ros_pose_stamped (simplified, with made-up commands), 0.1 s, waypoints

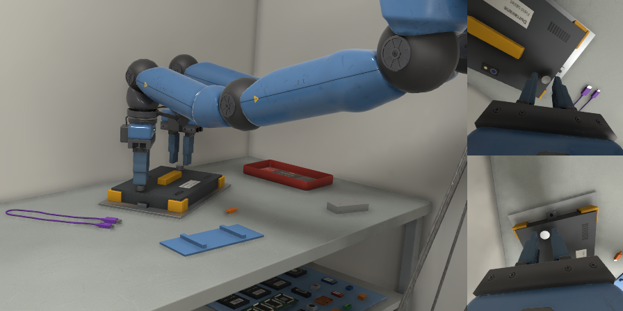R 738 -206 925, 0 0 -100, -100 -8 0, 27. L 707 4 926, 0 0 -100, -48 88 0, 32. Base. Camera -156 1208 1317, 45 -86 -22, -88 -48 6
right_pose: {position: {x: 0.7381, y: -0.2056, z: 0.9249}, orientation: {x: -0.735, y: 0.678, z: 0.001, w: 0.000}}
right_gripper: {position: 0.0272}
left_pose: {position: {x: 0.7066, y: 0.0038, z: 0.9262}, orientation: {x: 0.246, y: -0.969, z: -0.002, w: 0.001}}
left_gripper: {position: 0.0316}
base: {forward: 0.0000, left: 0.0000, turn_left: 0.000}

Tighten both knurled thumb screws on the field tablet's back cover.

right_pose: {position: {x: 0.7381, y: -0.2056, z: 0.9109}, orientation: {x: -0.730, y: 0.684, z: 0.001, w: 0.000}}
left_pose: {position: {x: 0.7066, y: 0.0038, z: 0.9242}, orientation: {x: 0.190, y: -0.982, z: -0.002, w: 0.001}}
base: {forward: -0.0004, left: -0.0001, turn_left: 0.000}
